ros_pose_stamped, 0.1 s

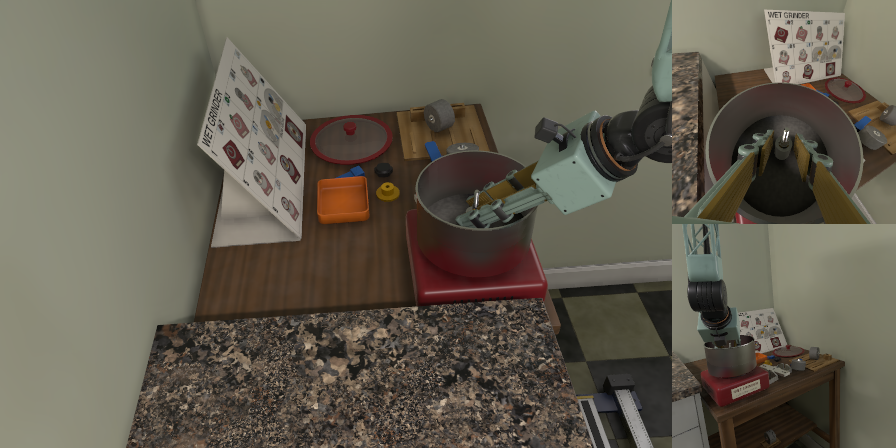R 633 408 166, 35 60 -72, 86 -50 0, 41. Camera -89 592 850, 72 6 -69, -1 -100 -10
pose: {position: {x: 0.6329, y: 0.4077, z: 0.1659}, orientation: {x: -0.804, y: -0.462, z: -0.325, w: 0.188}}
gripper: {position: 0.0406}

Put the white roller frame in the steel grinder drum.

pose: {position: {x: 0.6348, y: 0.4073, z: 0.2109}, orientation: {x: -0.804, y: -0.462, z: -0.324, w: 0.187}}
